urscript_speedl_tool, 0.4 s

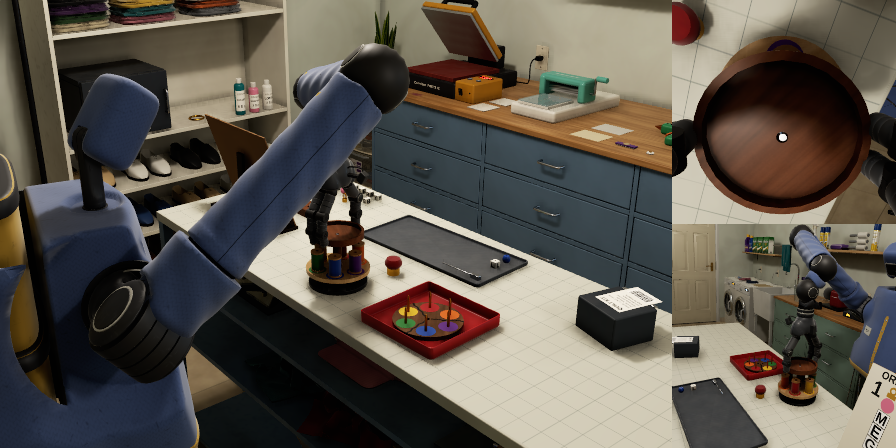R -10 756 1793, 0 100 -1, -61 -1 -79, 119, tips 0 -73 177, 15 68 178, -15 68 178. Camera 899, -1 38 92, 100 2 0

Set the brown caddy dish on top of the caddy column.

speedl(in_tool([-0.002, -0.001, 0.020, 0.00, 0.00, 0.00]), a=5)
rq_move(81)
set_thumb([0.000, -0.007, -0.001])
set_index([0.000, 0.004, 0.001])
set_middle([0.000, 0.006, 0.001])
